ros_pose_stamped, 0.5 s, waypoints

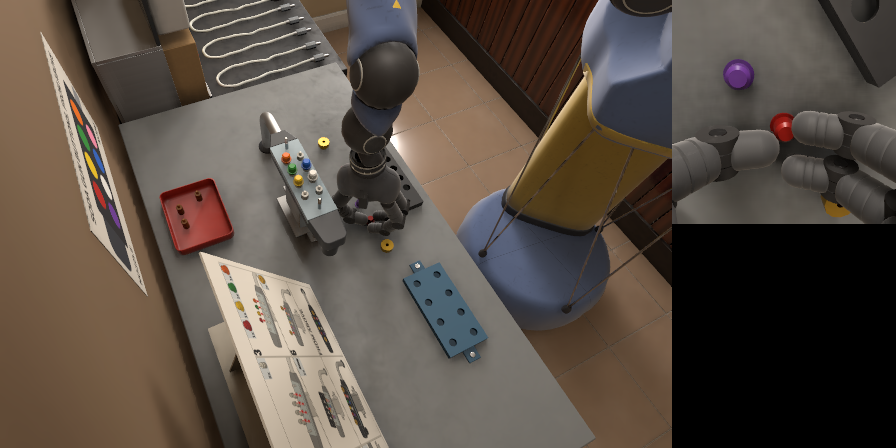R 535 -573 8, 0 14 -99, -10 99 14, 4, tips 0 -15 159, 15 14 160, -15 10 160. Base. Camera 992 -527 769, -49 -12 -86, -34 94 6
pose: {position: {x: 0.5351, y: -0.5733, z: 0.0085}, orientation: {x: -0.050, y: 0.996, z: 0.070, w: 0.001}}
gripper: {position: 0.0040}
thumb: {thumb_x: 0.0000, thumb_y: -0.0147, thumb_z: 0.1590}
index: {index_x: 0.0152, index_y: 0.0140, index_z: 0.1603}
middle: {middle_x: -0.0152, middle_y: 0.0095, middle_z: 0.1598}
base: {forward: 0.0000, left: 0.0000, turn_left: 0.000}

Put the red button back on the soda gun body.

pose: {position: {x: 0.5361, y: -0.5738, z: 0.0294}, orientation: {x: -0.050, y: 0.996, z: 0.070, w: 0.001}}
gripper: {position: 0.0000}
thumb: {thumb_x: 0.0000, thumb_y: -0.0099, thumb_z: 0.1563}
index: {index_x: 0.0152, index_y: 0.0095, index_z: 0.1583}
middle: {middle_x: -0.0152, middle_y: 0.0077, middle_z: 0.1582}
